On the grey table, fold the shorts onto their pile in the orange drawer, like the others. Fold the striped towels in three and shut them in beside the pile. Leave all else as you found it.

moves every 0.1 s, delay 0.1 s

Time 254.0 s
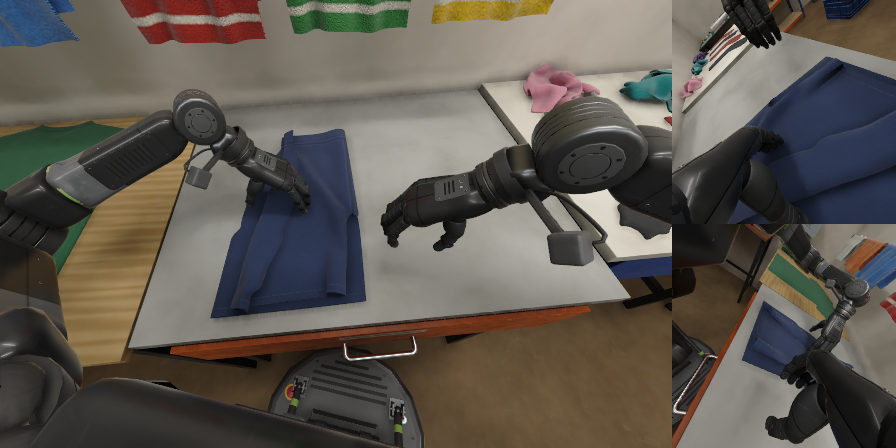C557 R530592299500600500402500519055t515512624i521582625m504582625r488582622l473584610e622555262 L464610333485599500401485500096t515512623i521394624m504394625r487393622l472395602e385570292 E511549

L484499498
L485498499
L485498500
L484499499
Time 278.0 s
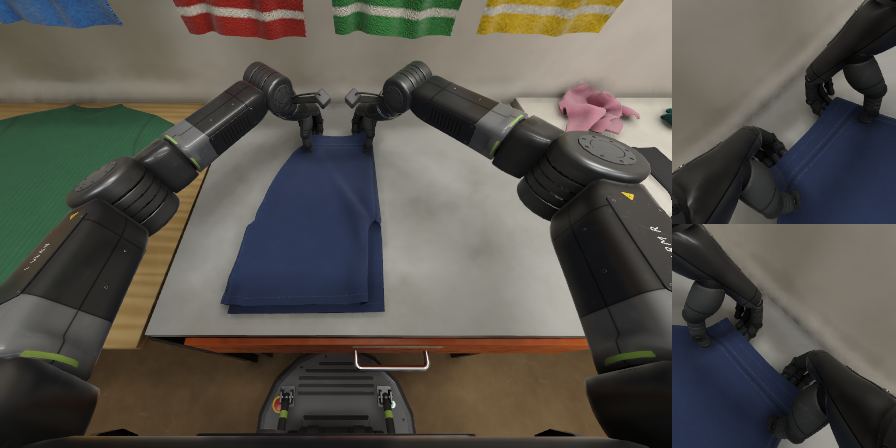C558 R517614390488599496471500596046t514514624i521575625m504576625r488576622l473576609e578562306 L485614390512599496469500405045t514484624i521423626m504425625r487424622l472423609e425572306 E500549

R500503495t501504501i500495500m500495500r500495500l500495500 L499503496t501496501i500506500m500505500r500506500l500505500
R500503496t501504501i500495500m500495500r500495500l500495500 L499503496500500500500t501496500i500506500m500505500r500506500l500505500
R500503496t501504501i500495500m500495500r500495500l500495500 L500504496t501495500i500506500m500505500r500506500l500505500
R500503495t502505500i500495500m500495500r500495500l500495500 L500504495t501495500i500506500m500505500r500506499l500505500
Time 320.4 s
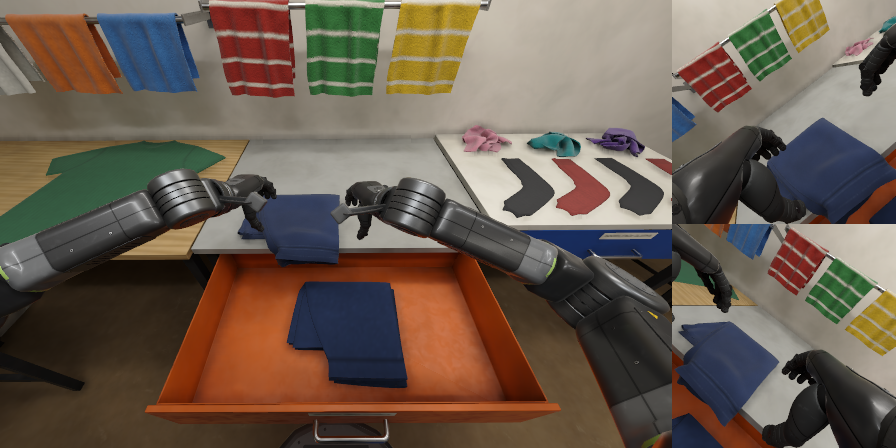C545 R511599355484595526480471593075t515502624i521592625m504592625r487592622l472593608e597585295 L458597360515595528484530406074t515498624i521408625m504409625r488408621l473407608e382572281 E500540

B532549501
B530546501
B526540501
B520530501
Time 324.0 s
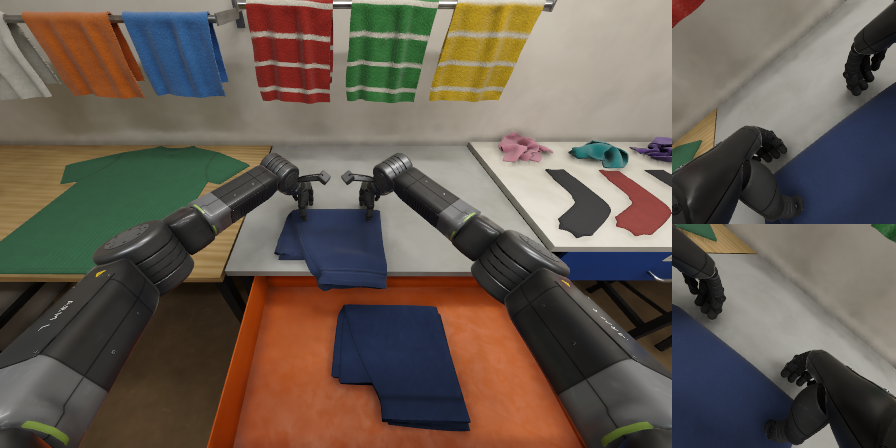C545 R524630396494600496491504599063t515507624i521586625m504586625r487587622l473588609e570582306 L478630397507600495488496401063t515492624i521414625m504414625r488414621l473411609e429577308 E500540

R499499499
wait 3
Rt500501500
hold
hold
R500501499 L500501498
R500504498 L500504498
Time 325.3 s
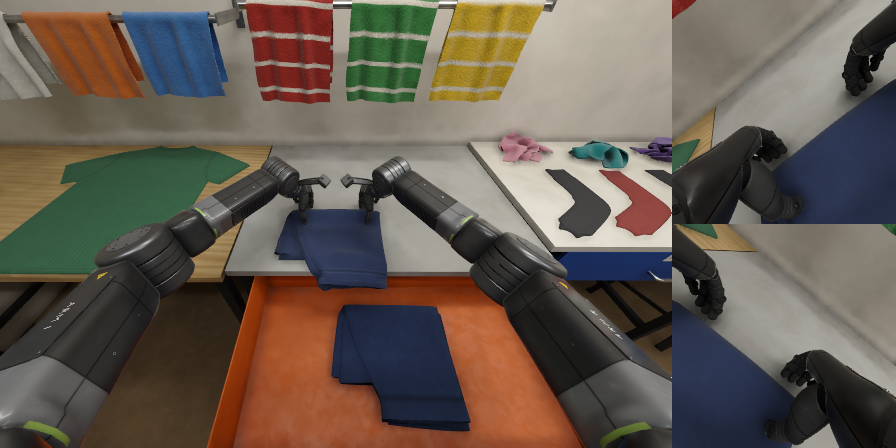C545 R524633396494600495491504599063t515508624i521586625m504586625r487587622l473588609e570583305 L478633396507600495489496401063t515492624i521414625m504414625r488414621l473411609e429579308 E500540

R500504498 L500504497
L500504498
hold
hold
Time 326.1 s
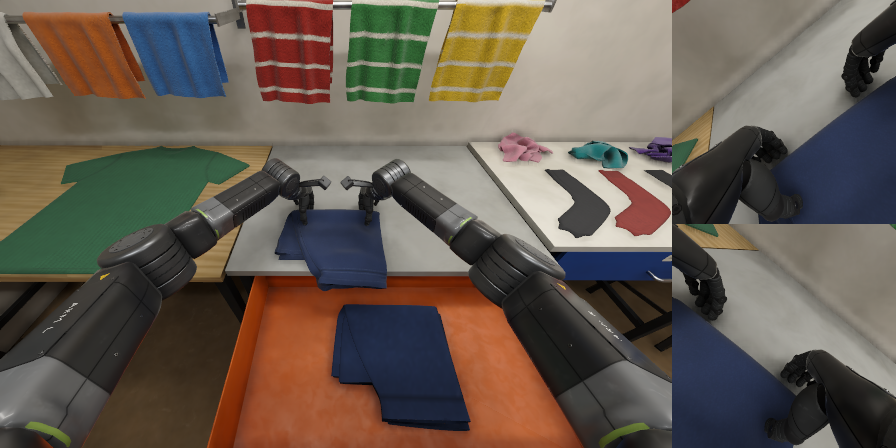C545 R524634396493600495491504599058t515510624i521583625m504583625r487584622l473584609e570584306 L478634396507600495488496401057t515490624i521417625m504417625r488416621l473415609e429579308 E500540

R501503495t500505500i500495500m500495500r500495500l499495500 L500503495t500495500i500505500m500505500r500505500l500505500
R501503495t500504500i500495500m500495500r500495500l500495500 L500503495i500505500r500505500l500506500
R501503495t500504500i500495500m500495500r500495500l500495500 L500504495t501496500i500505500m500504500r500505500l500505500
R500503495t500504500i500495500m499495500r500495500l500495500 L499504495t501496500i500505500m500504500r500505500l500505500
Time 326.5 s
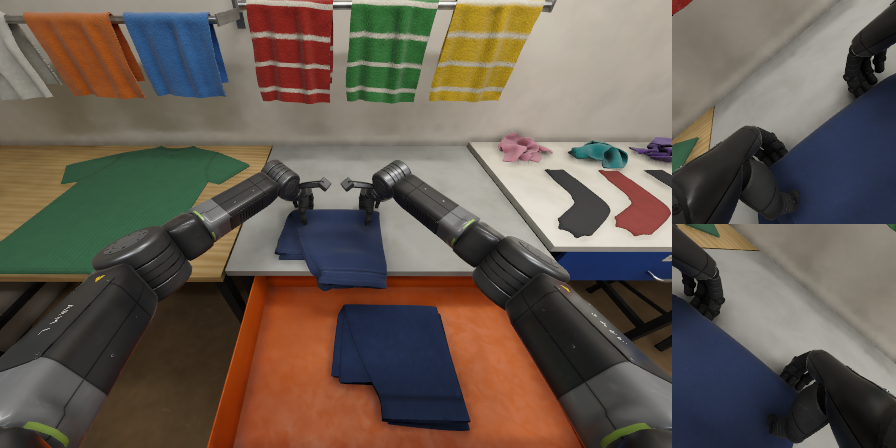C545 R524634394493600495491504599047t515515624i521577625m505577625r487578622l472578609e571584305 L478633395507600495488496401046t514484624i521423625m504423625r488422622l473422609e427580307 E500540

R500503495t500504500i500495500m499495500r500495500l500495500 L499503495t501496501i500505500m500504500r500505500l500505500
R500503495t500503501i500495500m500495500r500495500l500495500 L500504495i500505500m500504500r500505500l500505500
R501503495t501503501i500495500m500495500r500495500l500495500 L500504494t501497501i500505500m500504501r500505500l500505500
R501503495t501503501i500495500m500495500r500495500l500495500 L499504494t502496500i500505500m500504500r500505500l500505500
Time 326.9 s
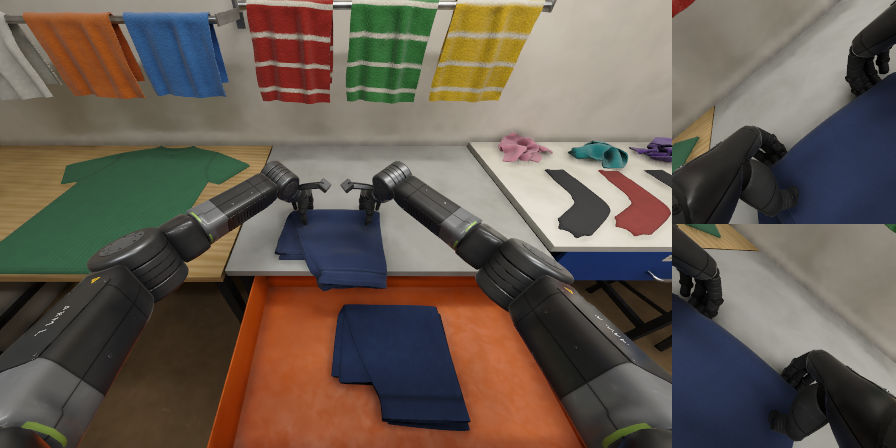C545 R524634393493600495491504599036t514520624i521571625m504571625r488572622l472571609e573585305 L478633393507600495488496401037t513480624i521429625m504428625r488429622l473428609e426580307 E500540

R500504495t501504500i500495500m500495500r500495500l500495500 L499504494t502496500i500505500m500505500r500505500l500505500
R500504494t500504500i500494500m500495500r500495500l500495500 L500504495t501496500i500505500m500505500r500505500l500505500
R500504494t500504500i500494500m500495500r500495500l500495500 L500504495i500506500m500505500r500505500l500505500
R501504494t501504500i500493499m500494499r500494500l500495500 L500504494t501497501i500506500m500505500r500505500l500505500e496500499
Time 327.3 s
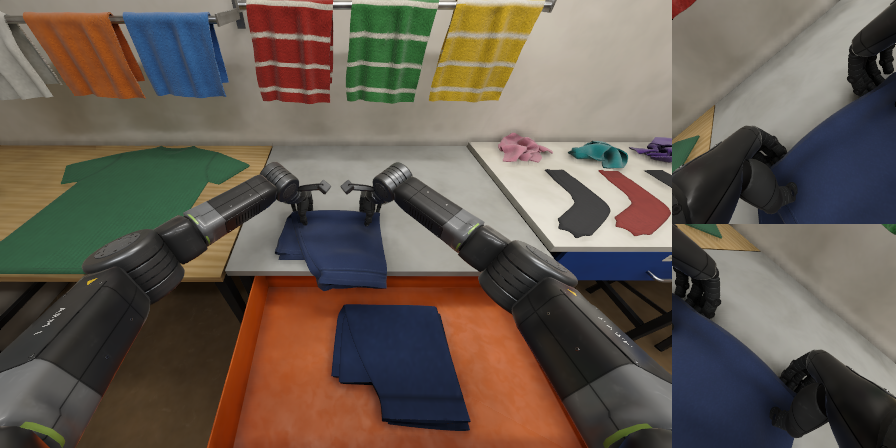C545 R524633391493600496491504599028t514524624i521567626m504566626r487566622l472565609e574586304 L478633392507600495488496401027t513475624i521433626m504433625r488435622l472435609e424580307 E500540

R501504494t501505500i500492499m500493499r500494500l500495500 L499504494t502497501i500507500m500505500r500505500l500505500
R500504494t500506500m500493499r500494500l500495500 L499504494t502496500i500508499m500506499r500505500l500505500
R501505494t500501500i500493500r500494499l500495500 L499505494t501494500i500509499m500506500r500506500l500505500
R501505495i500493499m500493499r500493499l500495500 Lt501496500i500510499m500506500r500506500l500505500
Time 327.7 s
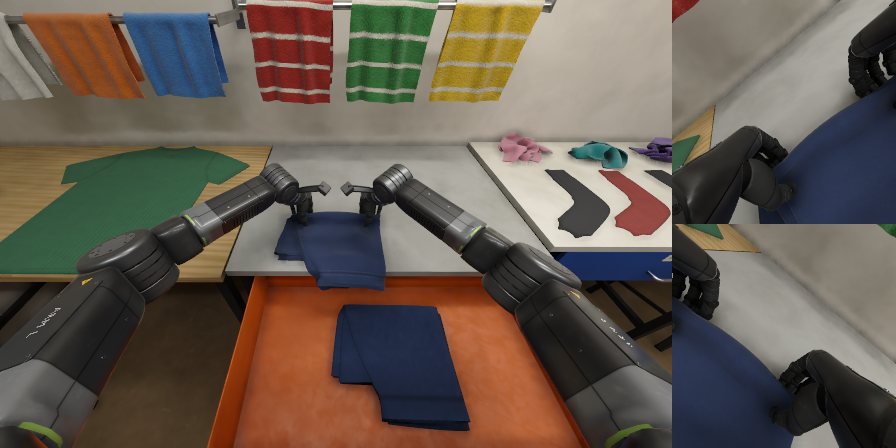C545 R523633390493600496491503599023t515524625i521562626m504562626r487560622l472559609e576586304 L478633390507600496488497401021t514474625i521437627m504437626r488440622l472441609e422580306 E500540

Ri500492499m500493499r500494499l500495500 Lt501498500i500504499m500506500r500506499l500505500
Ri500491499m500493499r500494500l500495500 Lm500508498r500507499l500505500
Rm501493499r500494500l500495500 Lm500508498r500507499l500505500
Rm501493499r500494500l501496500 Lm500508499r500506499l501505500
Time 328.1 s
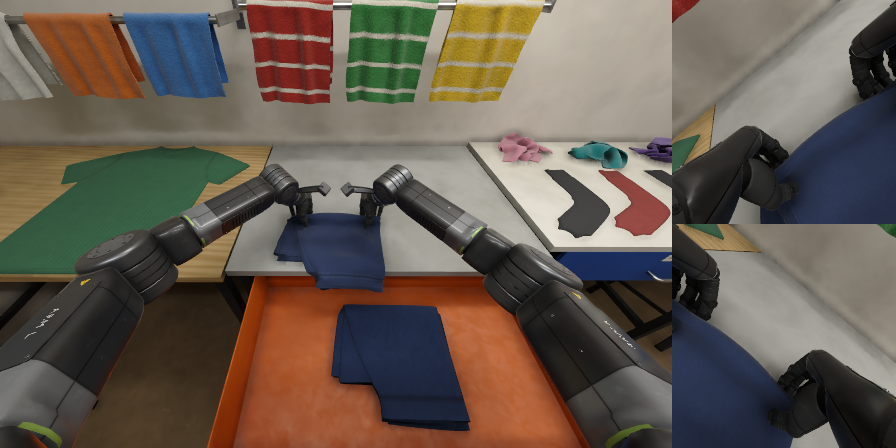C545 R523633390493600496491503600022t515520625i522557627m503557626r487554622l472552609e576586303 L478633390507600496488497401019t515475625i521440626m504442626r487446622l472447609e422580306 E500540

Ri499497499m500492499r501494499 Lm500507499r500506499
Rm500492499 Lt500493499i500503499m500503499r500502500l500499500
Rt500516497i499492497m500495497 Lt501478494i499511496m501506496l500498500
Rt502532492i499483494m501492495 Lt503464486i499518493m501510494r501501499
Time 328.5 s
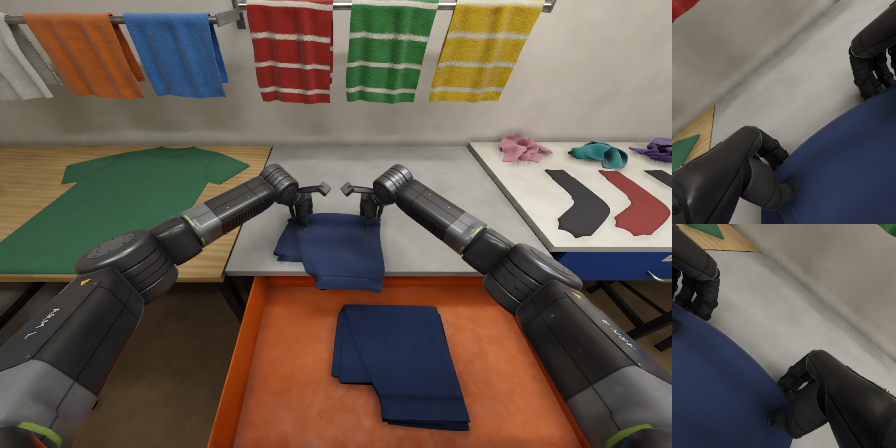C545 R523633390493600496491504599021t516519625i521556626m503554628r487549622l473549609e576586303 L478633390507600496488496401016t515474625i521441626m504445627r487450622l473450609e422580306 E500540

Rt504545483i498477490m501488493 Lt505456479i498522490m501513493
Rt504543480i497478489m501488493
Rt504539481i497477489m501487494 Lt504463482
Rt504539481i497476488 Lt503463481m500513493r500503500l500501500
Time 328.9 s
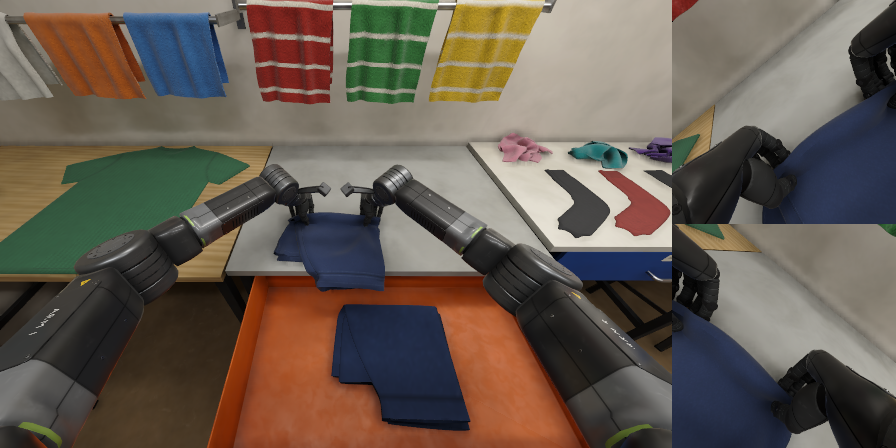C545 R523634390493600496491503599005t516532624i522552626m502551625r488549622l473549609e576587303 L478633390507600496488496401005t518466623i526445625m505446626r487449622l473449609e422580306 E500540

Rt504539481i497475488m504487494 Lt503462481i494520491m500514493
Rt504540480i497474487m504486493 Lr500504499l500502500
Rt504541480m504485493 Li495522490
Lt503463481i499524490m504514494
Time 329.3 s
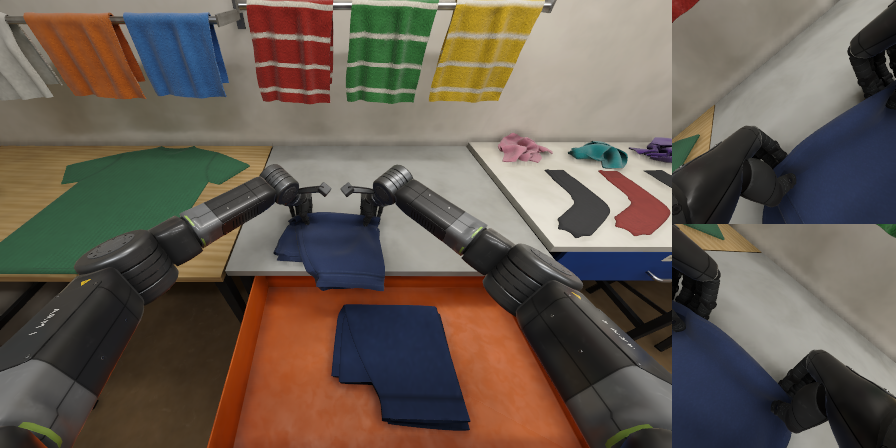C545 R523633390493600496490503599004t516532624i521551626m502551626r488548622l473549609e576587303 L478633390507600496488497401004t517464623i519444625m501447626r487451622l472450609e422580306 E500540

Li499524489
Li498524489m502515493
Rt504542479 Lt502462480
Lt502461480
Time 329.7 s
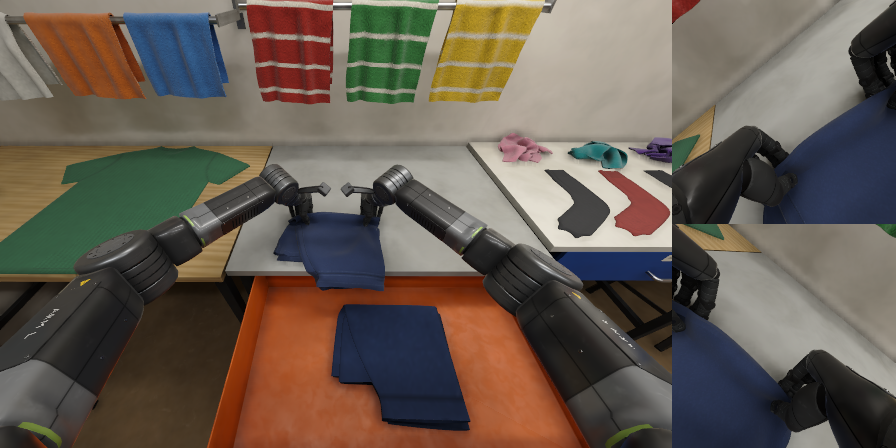C545 R523633390493600496491503599004t517532624i522551626m503551627r488549622l473549609e576587303 L478633390507600496488497401003t518465624i521445626m501449626r487452622l472451609e422580306 E500540

Li498525489
Lm504514493
Lt503460479i498526488
hold
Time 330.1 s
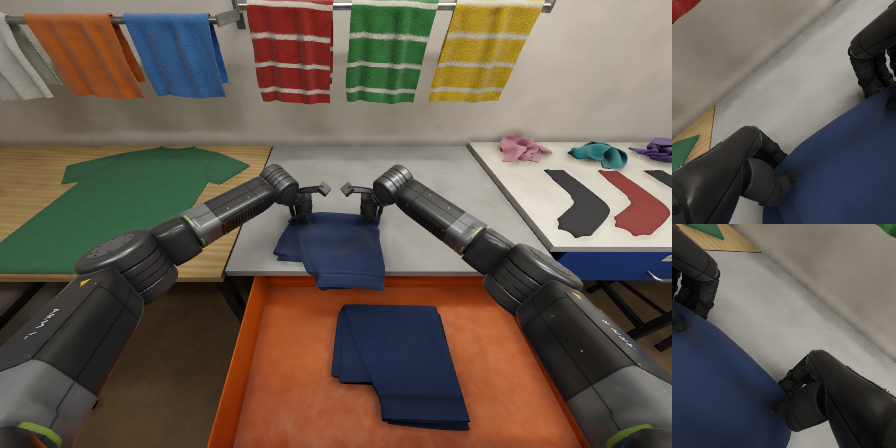C545 R523633390493600496491503599004t517532624i522551626m503551627r488549622l473549609e576587304 L478633390507600496488497401003t518465624i520445626m502448626r487452622l472451609e422580306 E500540

Lm502515492
hold
R501504498 L499505498
R501503498
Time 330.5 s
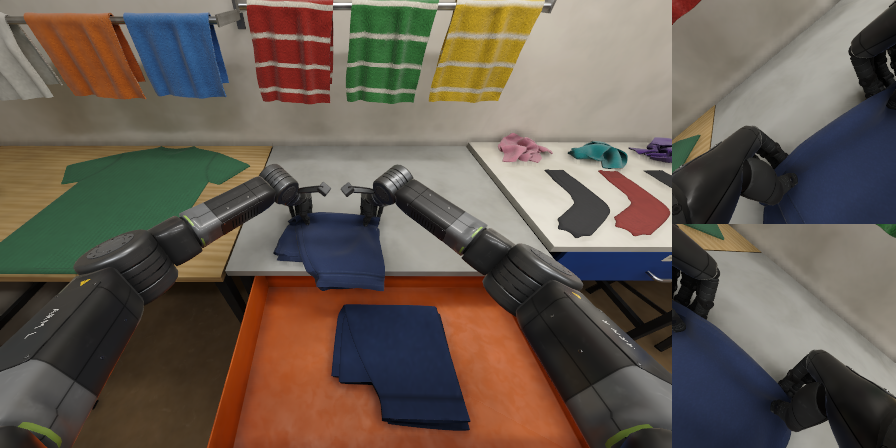C545 R523633390493600496491503599004t517532624i522551626m503551627r488549622l473549609e576587304 L478633390507600496488497401003t519465624i521445626m506448627r487452622l472451609e422580306 E500540

R501502497 L499504497
L499502496
R501501497e503498500
L499502497
R501500497 L499501497
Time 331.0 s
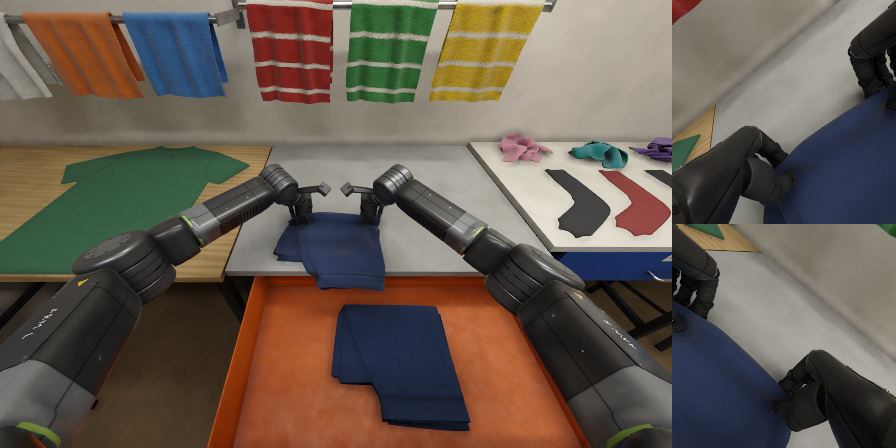C545 R523633389493600496491504599004t517532624i522551626m503551627r488549622l473549609e577586303 L478633389507600496488497401003t519464624i521445627m506448627r487452622l472451609e421580306 E500540

hold
R501500498 L499501498
R501500498 L499500498
R501499498
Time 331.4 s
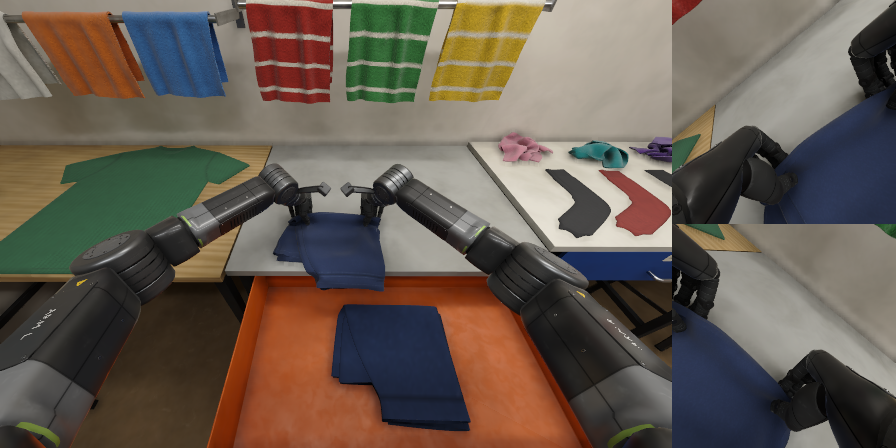C545 R523633388493600496491504599004t517532624i522551626m503550627r488548622l473549609e577586303 L478632389507600496488497401003t519464624i521445627m506448627r487452622l472451609e421580305 E500540

hold
R501500499
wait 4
R500492496499500500500 L499493496499500501500
R500485493 L499486493
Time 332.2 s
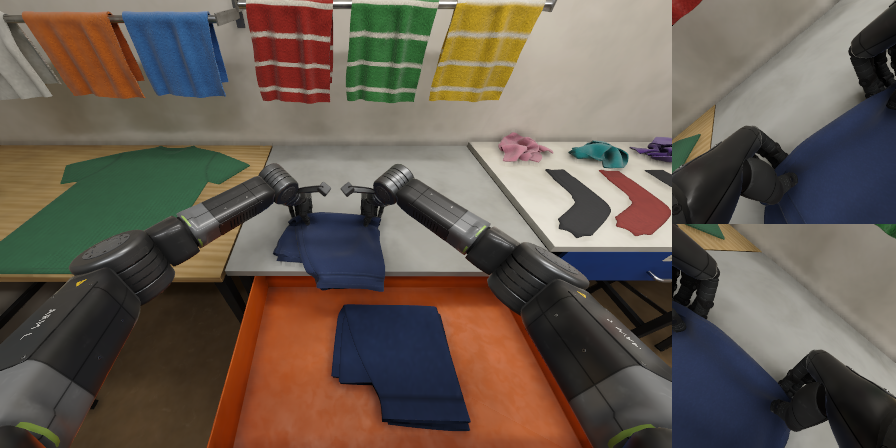C545 R524633388493600496491504599004t517532624i522551626m503550627r488548622l473549609e578586303 L478632389507600496488496401003t519464624i521445627m506448627r487452622l472451609e421580305 E500540

R500481492499500500500 L500481491499500500500
R500481491 L500482490498500500500
R499481490499500500500 L500481490
R499483489 L501482490
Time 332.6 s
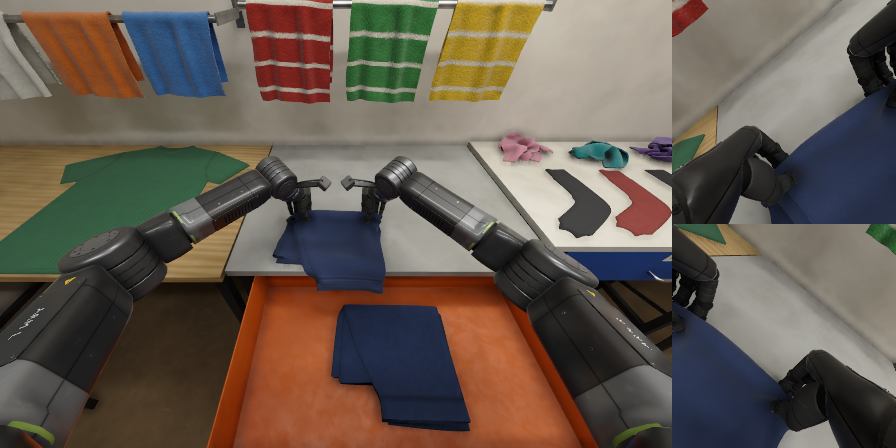C545 R523626385493600494491505599003t517532624i522551626m503550627r488548622l473549609e580584303 L478626385506600494488494401002t519464624i521445627m506448627r487452622l472451609e418577305 E500540

R500483489499500500500 L501483489499500500500
R500483488498500500500 L500484489
R500483488 L500484488499500500500
R500484487 L500484487499500500500e494491500
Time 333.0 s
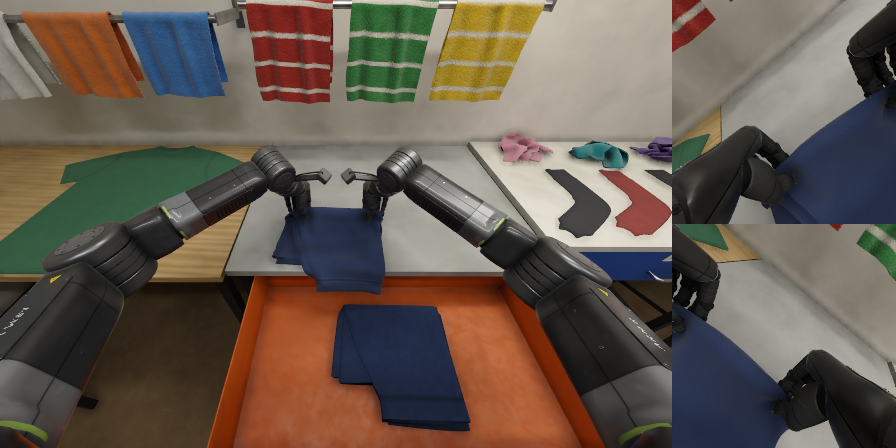C545 R523620381493600493491507599003t517532624i522551626m504550627r488548622l473549609e583582302 L478620381506600492488493401002t519464624i521445627m506448627r487452622l472451609e415575305 E500540

R500485486499499499500 L500484486
R500485486 L500484486499500500500
R500485485499500500500 L499486485498500500500
R500486485 L499486485
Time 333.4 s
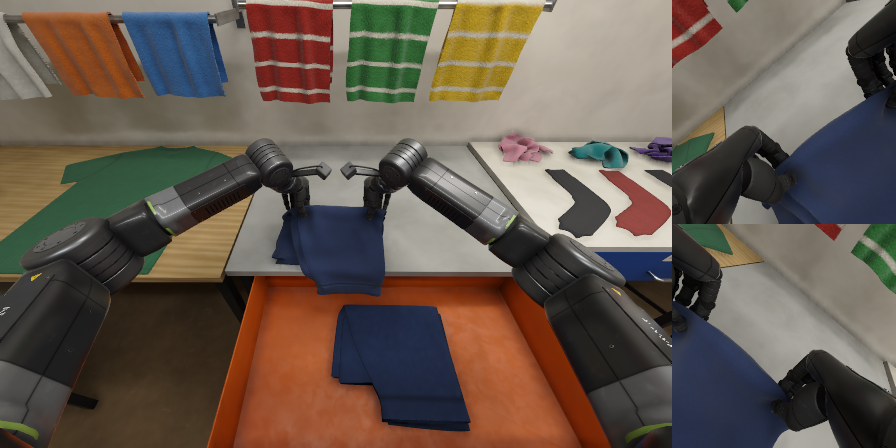C545 R523614375494599491490508599003t517532624i522551626m504550627r488548622l473549609e585580302 L478613376506599491488492401002t519464624i521445627m506448627r487452622l472451609e412572304 E500540

R500486484498500500500 L500486484
R500487484e506493499 L500487484499500500500
R501491489 L499492489
hold
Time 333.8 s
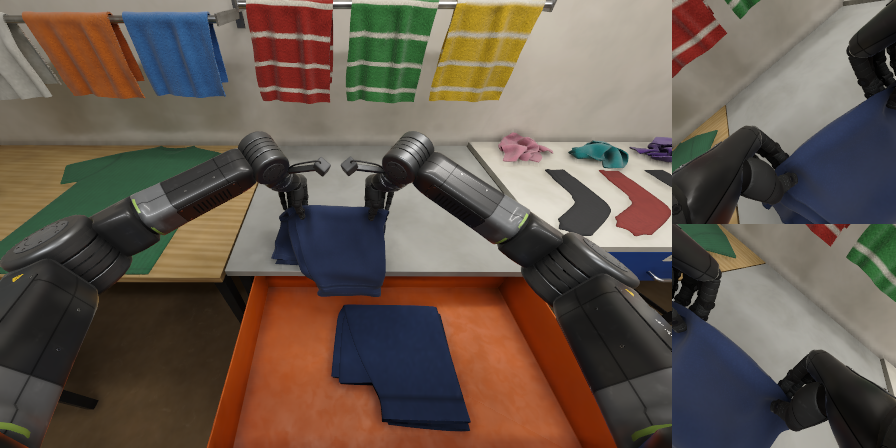C545 R523608369494599490490510599003t517532624i522551626m504550627r488548622l473549609e588578301 L478608370506599490488491401002t519464624i521445627m506448627r487452622l472451609e409570303 E500540

L500499499
hold
hold
L500498499
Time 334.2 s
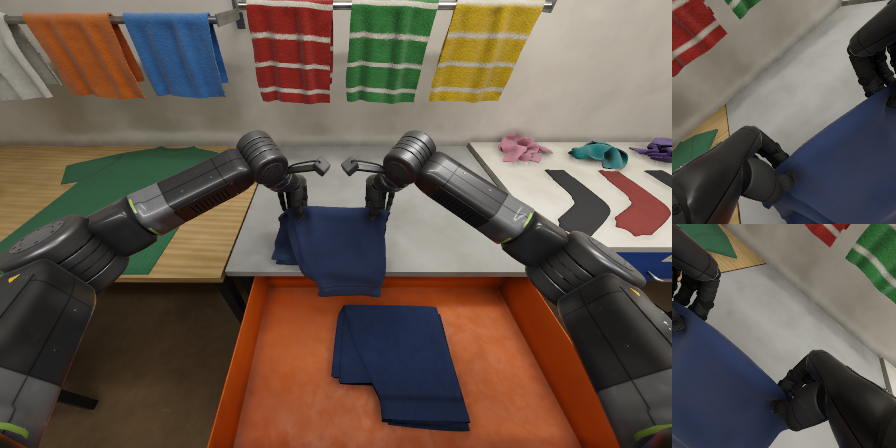C545 R523608368494599489490510599003t517532624i522551626m504550627r488548622l473549609e589578301 L478608369506599489488490401002t519464624i521445627m506448627r487452622l472451609e408570303 E500540

hold
R500498499 L500497499
R500498499
L499498499
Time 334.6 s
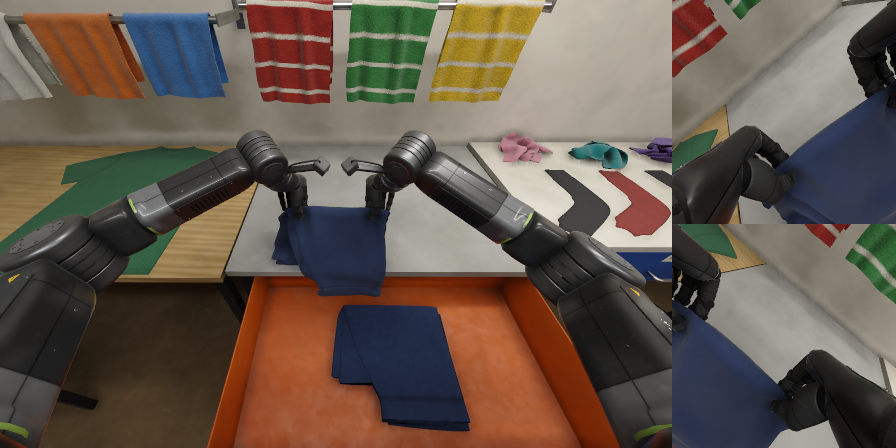C545 R523608368494599489490510599003t517532624i522551626m504550627r488548622l473549609e589578301 L478608369506599489488490401002t519464624i521445627m506448627r487452622l472451609e408570303 E500540

hold
hold
hold
hold
R500491494 L500491494499500501500
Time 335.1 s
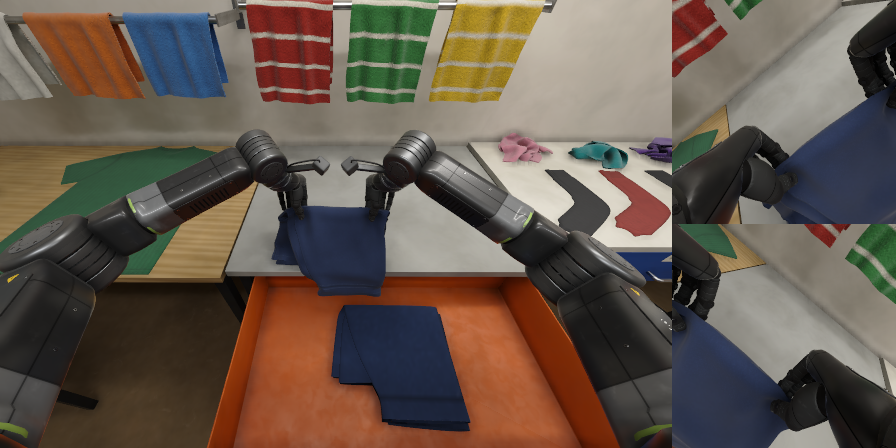C545 R523608368494599490490510599003t517532624i522551626m504550627r488548622l473549609e589578301 L478607369506599489488490401002t519464624i521445627m506448627r487452622l472451609e408570303 E500540

R500484488499499500500 L500484488499501501500
R501480485499498500500 L500480485499501500500
R500482485498498500500 L500482485498501500500
R500483485 L500483485498502500500
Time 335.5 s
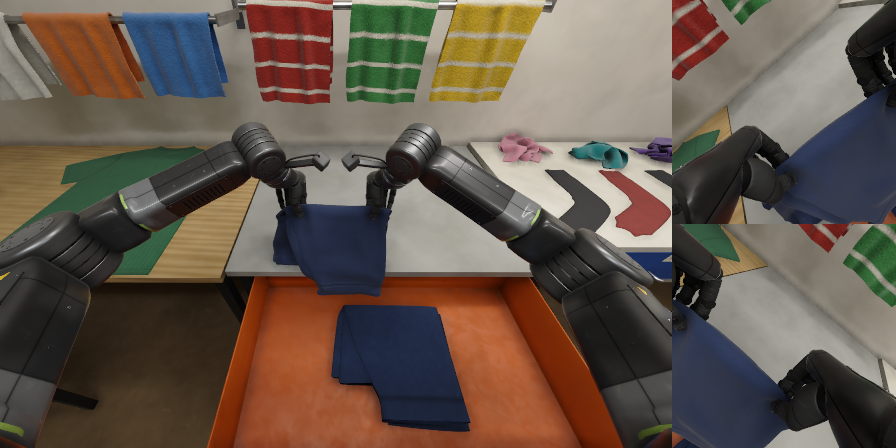C545 R523603365494599489489511599003t517532624i522551626m504550627r488548622l473549609e590576301 L478603365505599488487489401002t519464624i521445627m506448627r487452622l472451609e407568303 E500540

R500484485498499499500 L500484484
R500486484498498499500 L500486484499501500500
R500487483 L500488484498501500500
R500490482499499500500 L500490483498502500500e495493498
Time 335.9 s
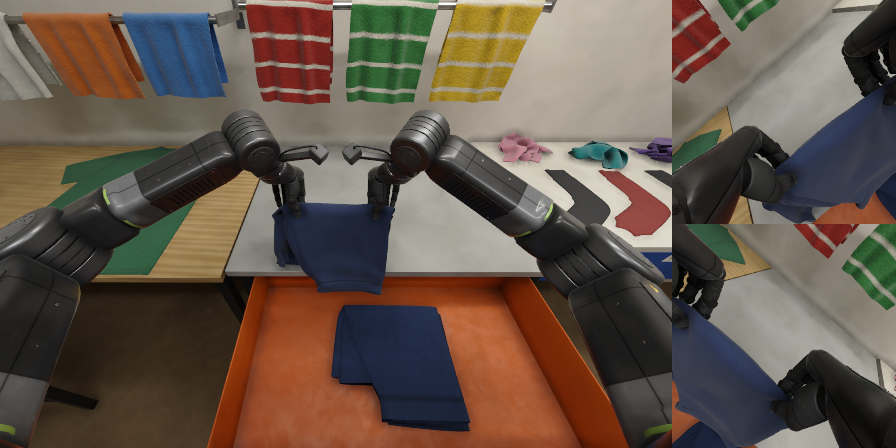C545 R523597359495599486487513598003t517532624i522551626m504550627r488548622l473549609e591574301 L478597359505599486485487402002t519464624i521445627m506448627r487452622l472451609e405566302 E500540

R500492483498499500500 L500492483
R500494483497498500500 L500494482498502501500
R500496482497498500500 L499496482497502501500
R500497482497498499500 L499496482497501501500
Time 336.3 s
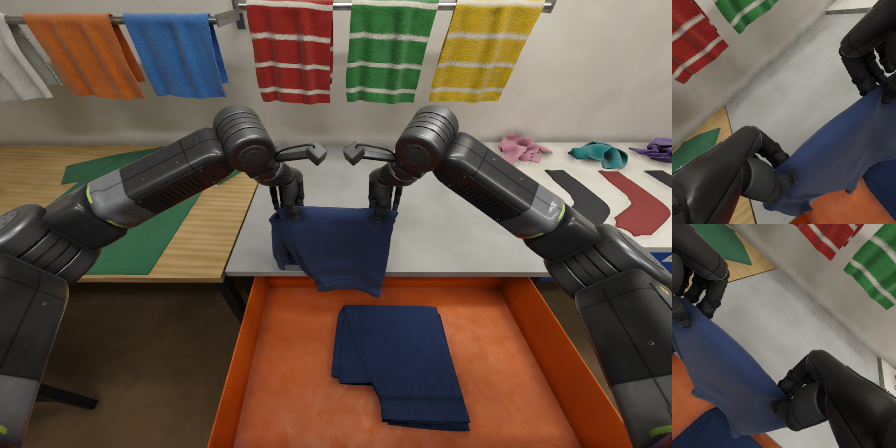C545 R523594352495599484485515598003t517532624i522551626m504550627r488548622l473549609e593573301 L478594352504599484483485403002t519464624i521445627m506448627r487452622l472451609e403564301 E500540

R500497481497498499500 L500497481497501500500
R501497481497499499500 L500497480497502500500
R500497480497499500500 L500498480497502501500
R500498479497498500500 L500498480497502501500
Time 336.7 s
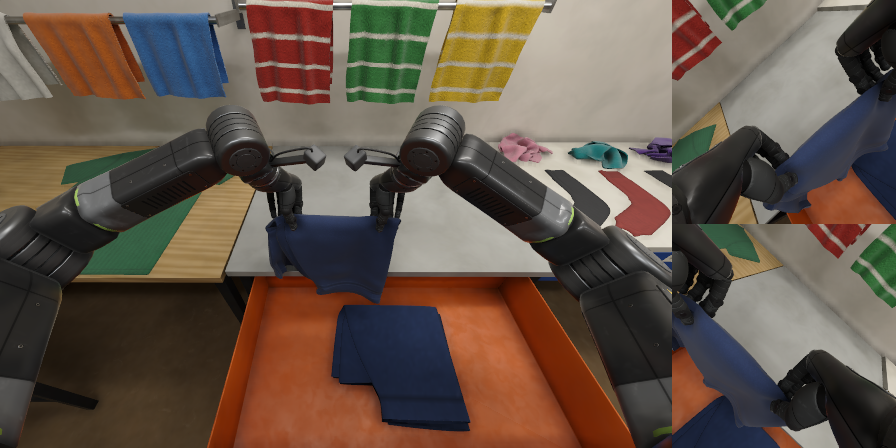C545 R523593344496598480483519597003t517532624i522551626m504550627r488548622l473549609e595573300 L478593345504598480481481404002t520464624i521445627m506448627r487452622l472451609e401564300 E500540

R500498479497498499500e504497499 L500498479497502501500
R500498478497498499500e505496499 L500498478497501501500
R500498480497498500500m502486492e506494498 L500498479497501500500
R501498487498499500500e504495498 L500498487498501500500
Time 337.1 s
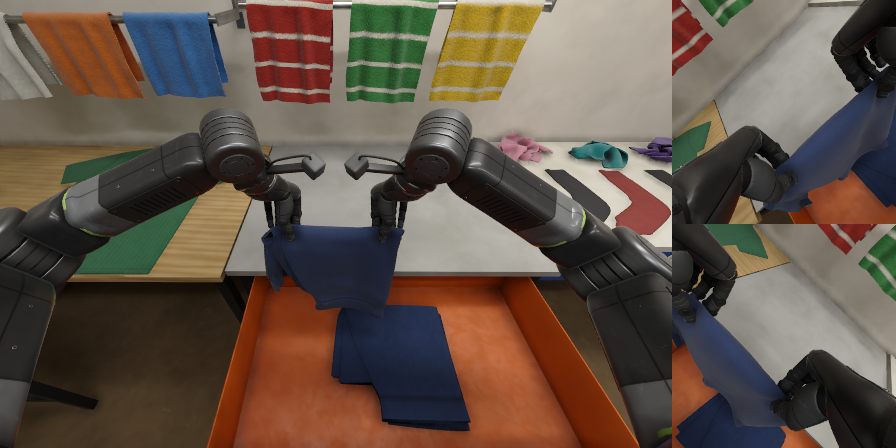C545 R523593335498597477481523596003t517532624i522551626m504550627r488548622l473549609e597572299 L477592336502597476479477405002t520464624i521445627m506448627r487452622l472451609e400563299 E500540

R501498494e503496499
R500499498
hold
L500498499
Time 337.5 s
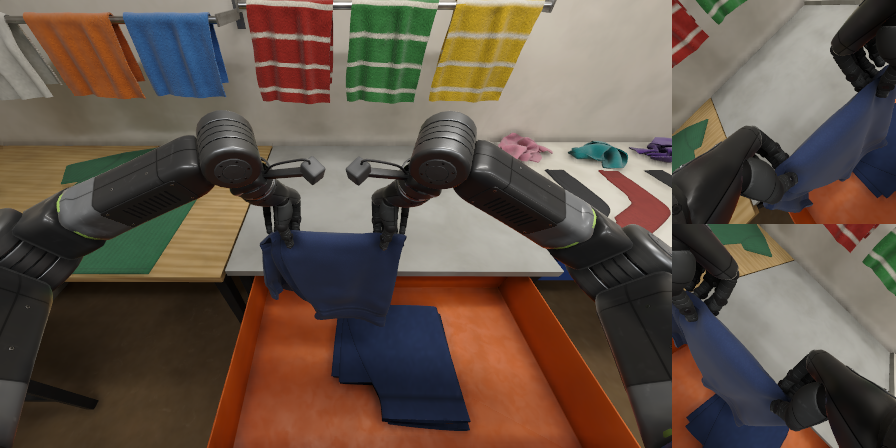C545 R523593332498597475480524595003t517532624i522551626m503549627r488548622l473549609e598571298 L477592333502597475478476406002t520464624i521445627m506449627r487452622l472451609e399564299 E500540

hold
B496494500
B489483500
B482471500
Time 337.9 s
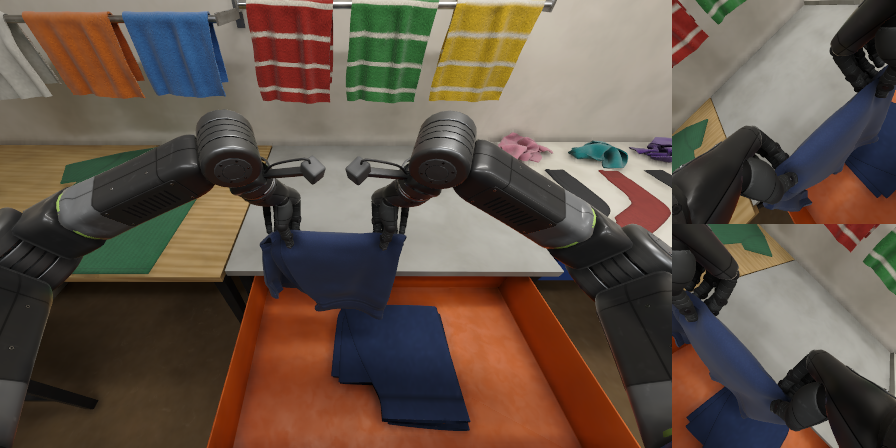C545 R523593332498597475480524595003t517532624i522551626m503549627r488548622l473549609e599571298 L478593333502597474478475406002t520464624i521445627m506449627r487452622l472451609e400563298 E500540

B475461499
B470454499
B468450499
B469451499
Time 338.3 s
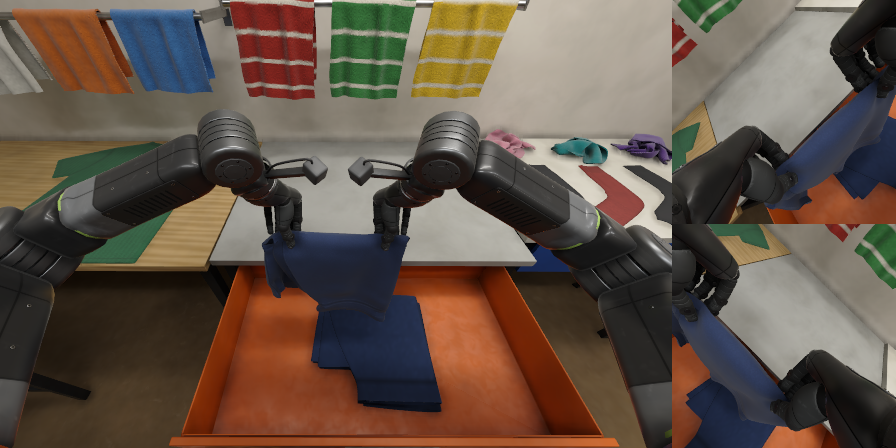C545 R524592331498597475480524595003t517532624i522551626m503549627r488548622l473549609e599571297 L478592332502597475478476406002t520464624i521445627m506449627r487452622l472451609e400563299 E500540

B471454499
B476462500
B482471500
B490484500
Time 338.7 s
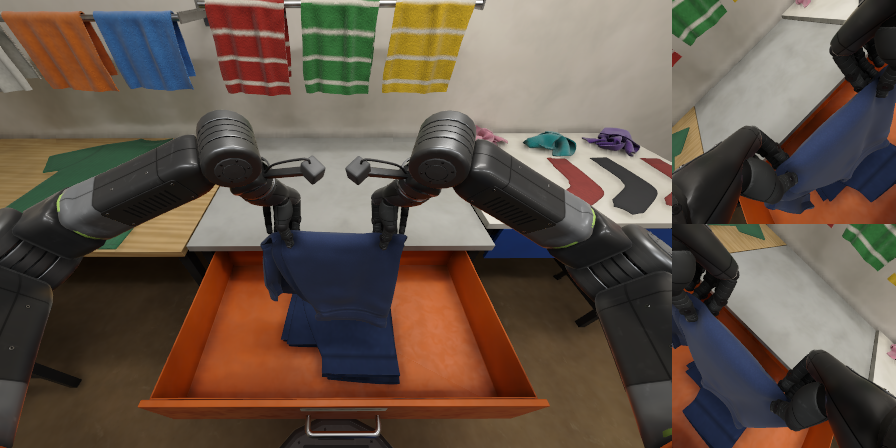C545 R522592333497597475480524595003t517532624i522551626m503549626r488548622l473549609e597571299 L477592333501597475478475406002t520464624i521445627m506449627r487452622l472451609e398564299 E500540

R496499501
R496499502499500499500
R498499501
hold
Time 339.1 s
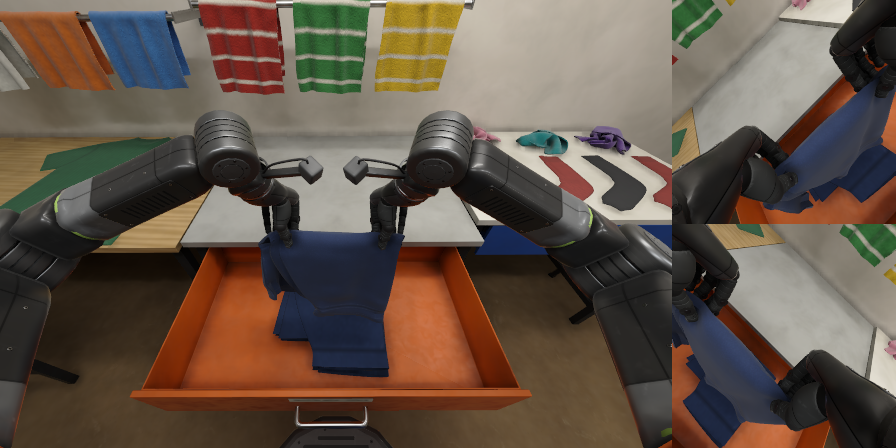C545 R522593333498597475480524595003t517532624i522551626m503549626r488548622l473549609e597571299 L477592333502597475478476406002t520464624i521445627m506449627r487452622l472451609e398564299 E500540

hold
hold
hold
hold
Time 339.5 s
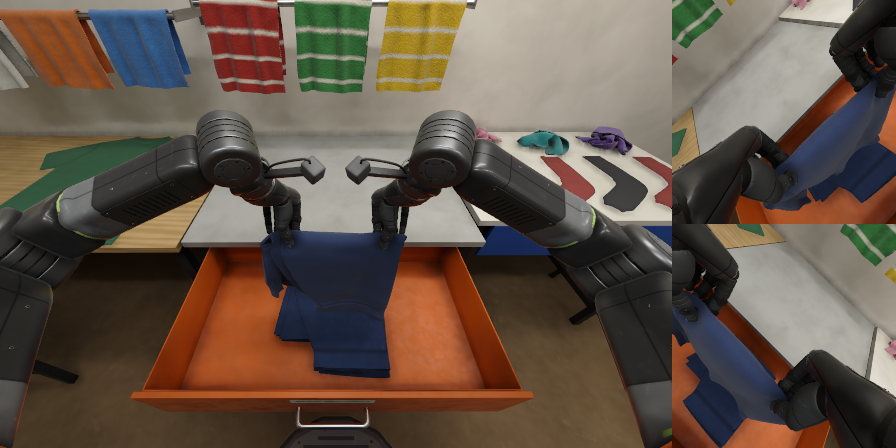C545 R523592332498597474480525595003t517532624i522551626m503549626r488548622l473549609e598571298 L477592333501597475478476406002t520464624i521445627m506449627r487452622l472451609e399563299 E500540

hold
E500505
E500523
E500545
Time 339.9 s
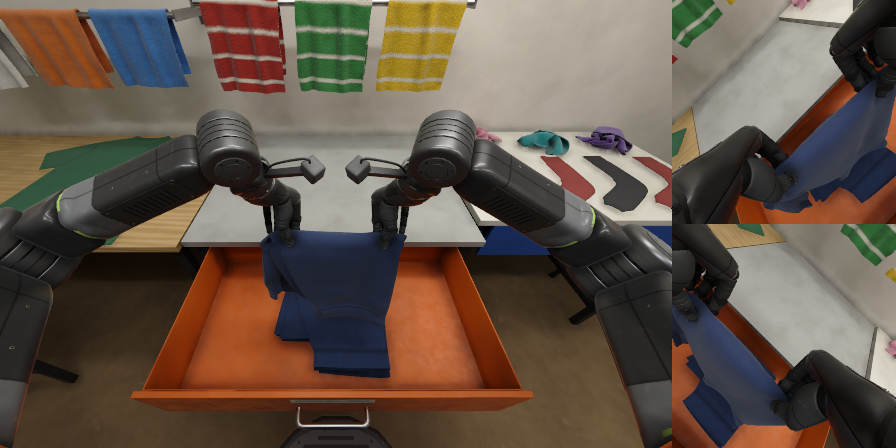C545 R523592332498597474480525595003t517532624i522551626m503549626r488548622l473549609e598571298 L477592333502597475478475406002t520464624i521445627m506449627r487452622l472451609e399563299 E500540

E500558
E500549
hold
hold
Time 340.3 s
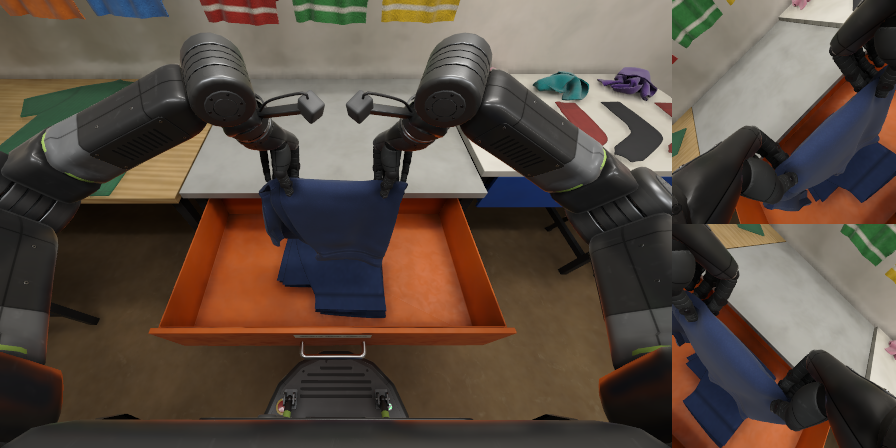C556 R523589335498597474480525595003t517532624i522551626m503549626r488548622l473549609e598567301 L477589335502597475478475406002t520464624i521445627m506449627r487452622l472451609e399560301 E500552

hold
hold
hold
hold
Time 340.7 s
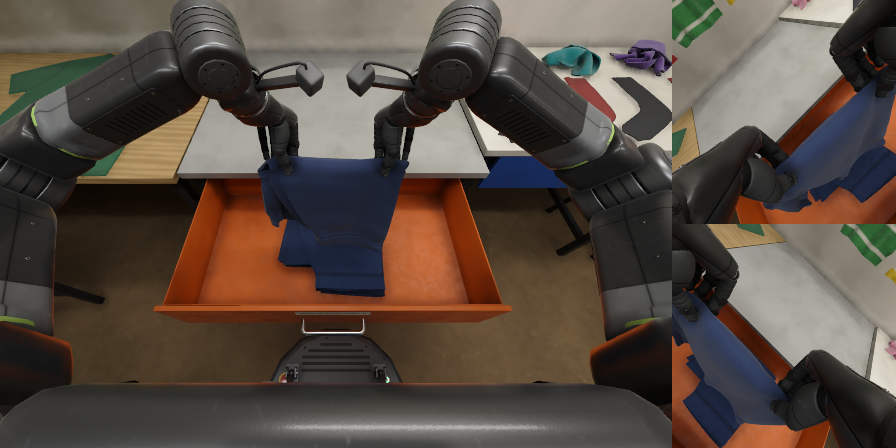C559 R523588335498597474480525595003t517532624i522551626m503549626r488548622l473549609e598567301 L477588336502597475478475406002t520464624i521445627m506449627r487452622l472451609e399559301 E500554

hold
hold
hold
hold
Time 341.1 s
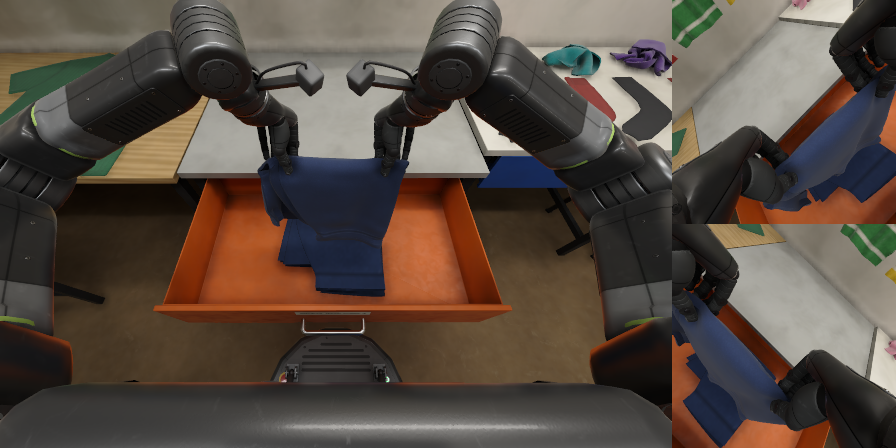C559 R523588335498597474480525595003t517532624i522551626m503549626r488548622l473549609e598567301 L477588336502597475478475406002t520464624i521445627m506449627r487452622l472451609e399559301 E500554

hold
hold
hold
hold
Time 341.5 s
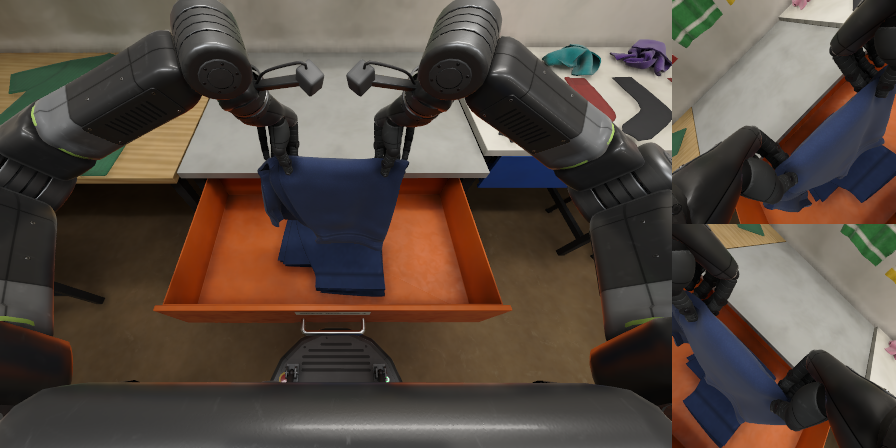C559 R523588335498597474480525595003t517532624i522551626m503549626r488548622l473549609e598567301 L477588336502597475478475406002t520464624i521445627m506449627r487452622l472451609e399559301 E500554

hold
hold
hold
hold
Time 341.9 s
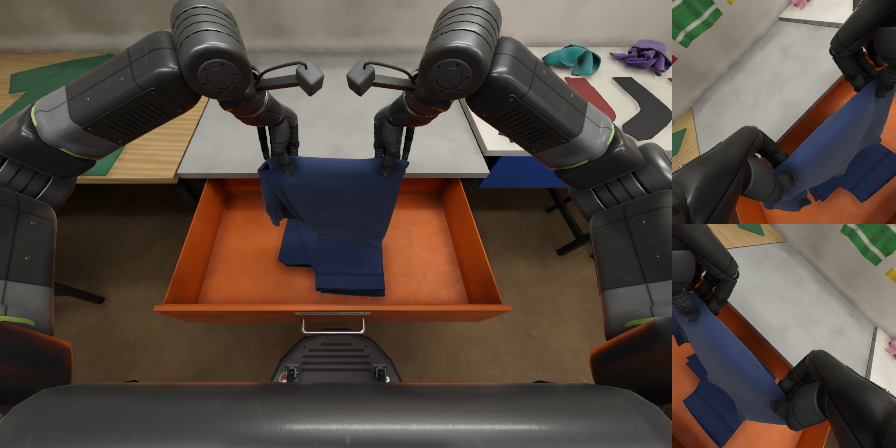C559 R523588335498597474480525595003t517532624i522551626m503549626r488548622l473549609e598567301 L477588336502597475478475406002t520464624i521445627m506449627r487452622l472451609e399559301 E500554

hold
hold
hold
hold
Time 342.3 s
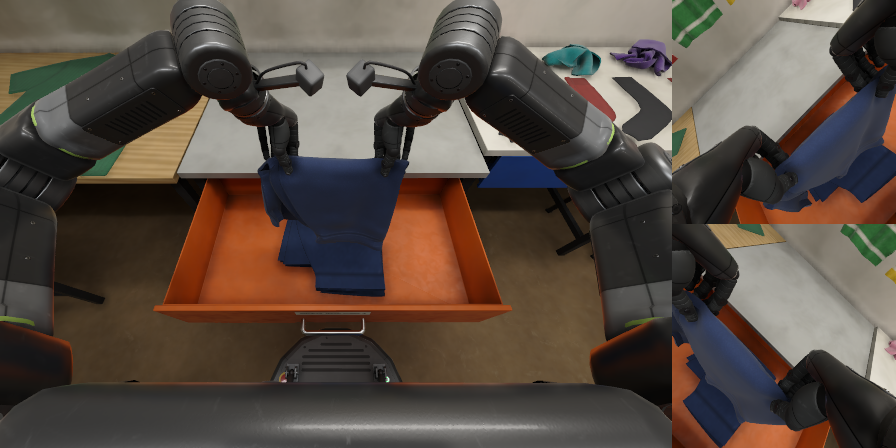C559 R523588335498597474480525595003t517532624i522551626m503549626r488548622l473549609e598567301 L477588336502597475478475406002t520464624i521445627m506449627r487452622l472451609e399559301 E500554

hold
hold
R500503492 L500503492
R501507486499500500500 L500507486499500500500
